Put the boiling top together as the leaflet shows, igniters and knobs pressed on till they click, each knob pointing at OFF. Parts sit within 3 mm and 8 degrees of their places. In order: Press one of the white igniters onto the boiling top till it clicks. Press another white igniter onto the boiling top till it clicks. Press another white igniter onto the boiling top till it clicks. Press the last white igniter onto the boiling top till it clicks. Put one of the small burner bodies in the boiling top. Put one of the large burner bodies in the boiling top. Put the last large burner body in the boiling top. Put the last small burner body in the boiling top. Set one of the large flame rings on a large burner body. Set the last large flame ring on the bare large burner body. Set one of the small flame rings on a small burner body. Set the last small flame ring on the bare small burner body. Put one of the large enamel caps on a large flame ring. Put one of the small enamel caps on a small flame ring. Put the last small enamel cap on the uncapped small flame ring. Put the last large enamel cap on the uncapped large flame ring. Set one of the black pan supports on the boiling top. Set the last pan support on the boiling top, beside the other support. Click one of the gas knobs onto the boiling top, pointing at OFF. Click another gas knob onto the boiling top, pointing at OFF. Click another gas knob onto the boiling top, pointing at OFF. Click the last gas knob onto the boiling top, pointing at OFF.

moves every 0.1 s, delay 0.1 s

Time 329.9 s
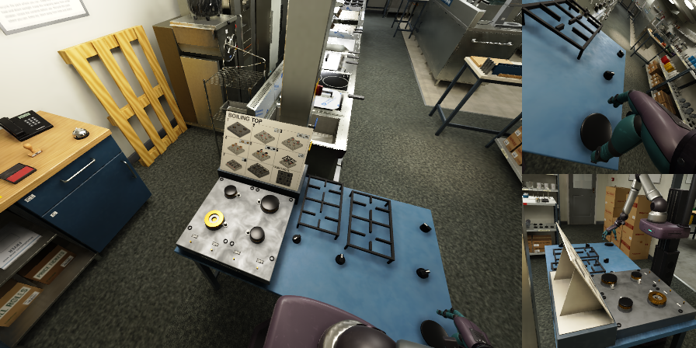C547 R649703260500600500549500587096t515491624i524603625m506603625r490540566l478539559e619568219

Re505509497
hold
hold
hold
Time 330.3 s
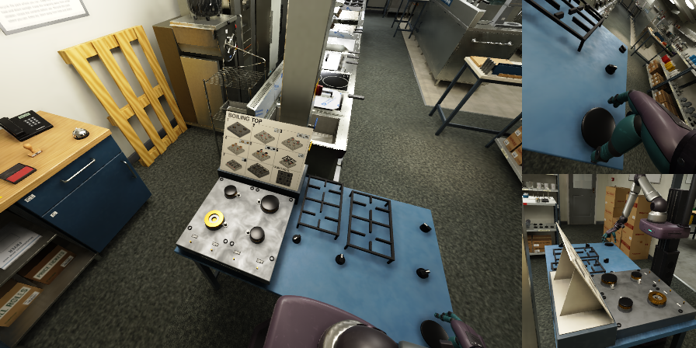C547 R650707260500600500549500587096t515491624i524603625m506603625r490540566l478539559e621571218

hold
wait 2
R498500501
hold
hold
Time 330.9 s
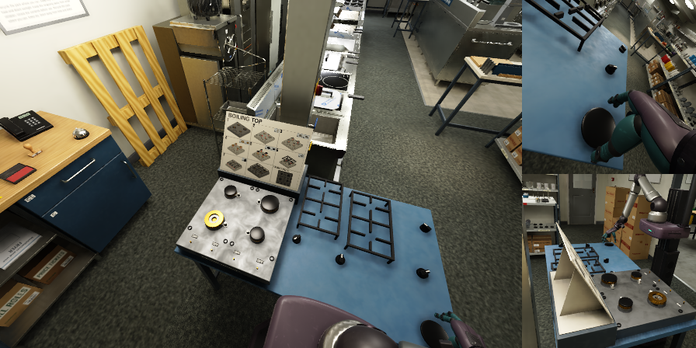C547 R650707260500600500549500587096t515491624i524603625m506603625r490540566l478539559e621571218

hold
R499505500
R498510500
R499515499
R499515499
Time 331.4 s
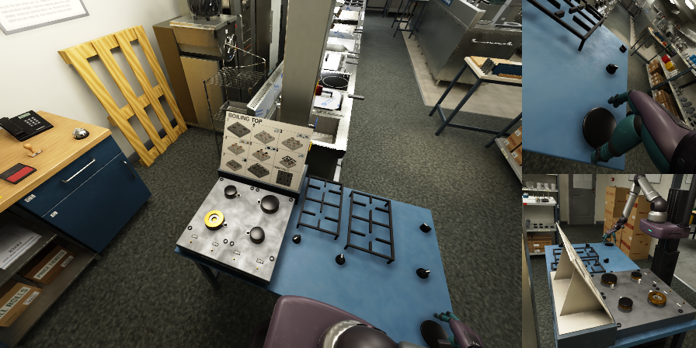C547 R649709260500600500549500587096t515491624i524603625m506603625r490540566l478539559e622573218

R499511499
hold
R499501500
hold
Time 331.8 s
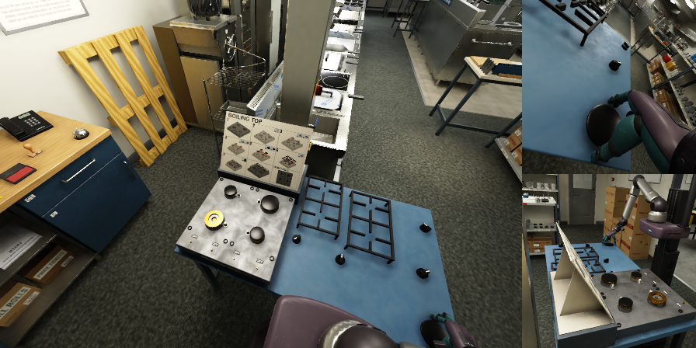C547 R649713260500600500549500587096t515491624i524603625m506603625r490540566l478539559e623576217

hold
Rt500508501i500496500m500494500
hold
Rt500507500i500496500m500494500
Rt500505500i500495500m500495500
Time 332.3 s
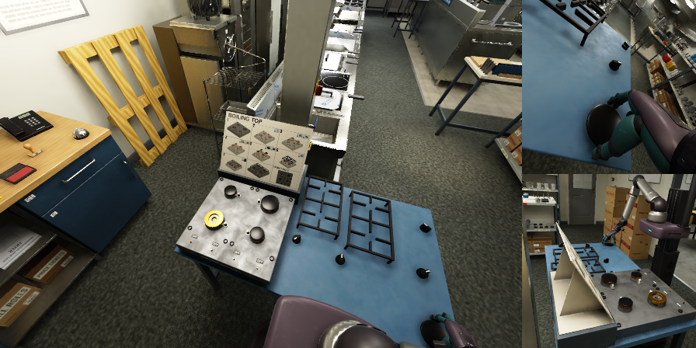C547 R649713260500600500549500587086t515498624i524599625m506598625r490540566l478539559e623576217

Rt500499500i500495500m500495500
Ri500495500m500499500
Rt500508501i500499501m500498501
Rt501522500i499495501m500493500r500500498l501500498
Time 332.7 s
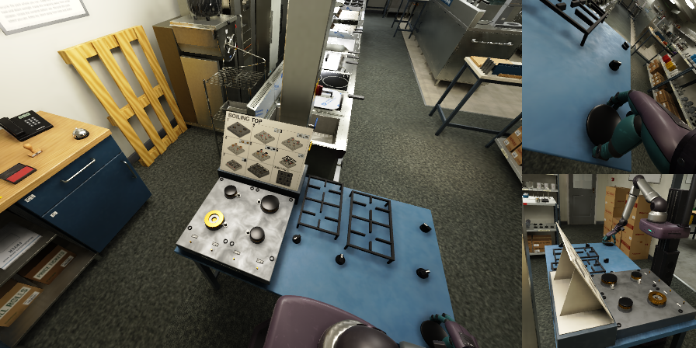C547 R649713260500600500549500587083t515497624i524594625m506595625r490540566l478539559e623576217

Rt501532498i499489501m500487499r500500497
Rt501532498i499485501m500484499l501500497
R499494500i499484501m500482499r500500497
R499485500r500500497l501500498
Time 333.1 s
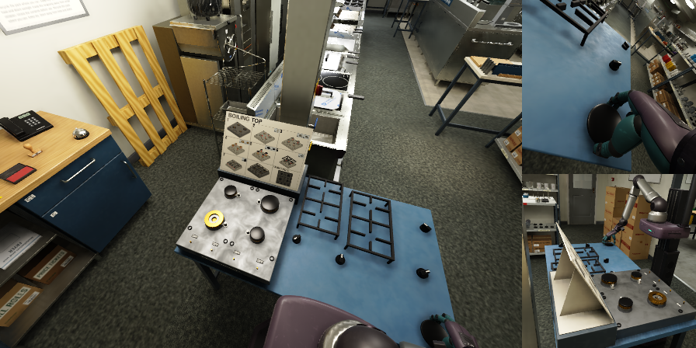C547 R649712260500600500549500587079t515502625i524595626m506596625r490540562l479539556e623576217

R495471502500499500500l500500498e487473503
R489456506500498500500r500500497l500500498e478459506
R478448511500495500500e472452510
R466448517500491500500r500501497l500501498e469450515
